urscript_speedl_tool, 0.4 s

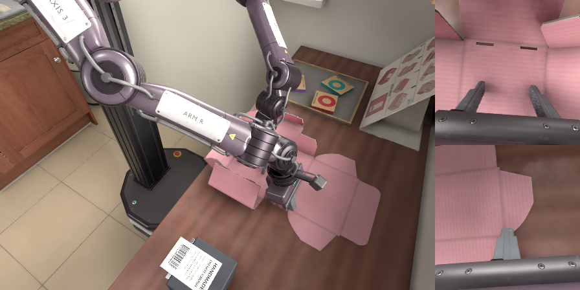R 192 634 318, 32 94 -15, -55 5 -83, 0. L 103 662 474, -19 94 -29, -84 0 54, 75. Base. Camera 679, -1 77 64, 100 1 0

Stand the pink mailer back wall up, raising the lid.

speedl(in_tool([-0.028, -0.003, -0.050, -0.05, 0.02, -0.03]), a=5) # right
rq_move(255) # right
speedl(in_tool([0.001, 0.000, 0.000, 0.00, 0.00, 0.00]), a=5) # left
rq_move(79) # left
set_base([0.000, 0.000, 0.000])
